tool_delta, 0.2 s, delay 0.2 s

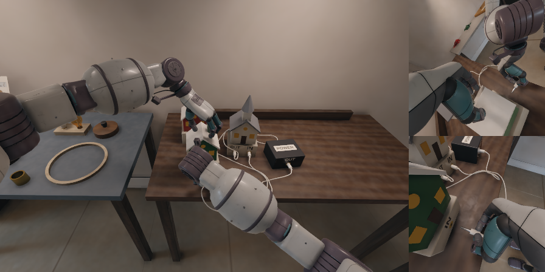R -3 672 481, -40 86 32, 91 42 0, 0, tips 25 43 133, 27 69 136, 9 56 79. L -4 480 605, 8 98 19, -91 -1 42, 51, tips 21 -22 153, 29 -94 154, 6 -94 154. Base. Camera 702, 0 64 76, 100 0 0

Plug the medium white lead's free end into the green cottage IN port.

R502503510501500500500t501512494i503486492m500500499 L500499504500500500501t500500500i500500500m500500500 B500500500
